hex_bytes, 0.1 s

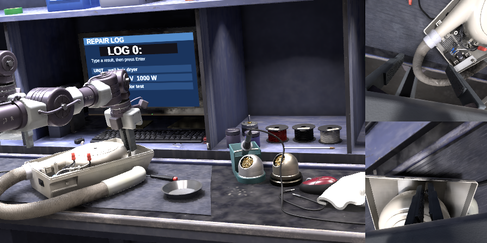R -208 528 1792, 9 99 12, 79 0 -61, 11. L -523 430 1653, 0 100 0, 93 0 -37, 104. Camera 1507, -2 24 97, 100 10 0

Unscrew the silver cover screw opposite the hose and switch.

80280F80779B80B9BEE4E800800800800800800000
